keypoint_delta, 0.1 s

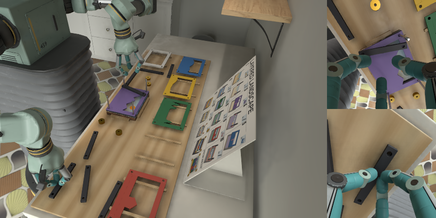R -304 651 401, 0 100 0, -96 0 26, 3, tips 0 -16 145, 6 4 146, -4 4 146. L -119 532 848, 11 99 4, 97 -10 -23, 36, tips 0 26 147, 22 -13 147, -22 -13 147. Base. Camera 1499, 2 66 75, 100 -3 0

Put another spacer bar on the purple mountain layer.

R500501500521500494479499506t500522487i471483474m529482472 L501507500490502531486499462t500500499i500499500m500500500 B500500500
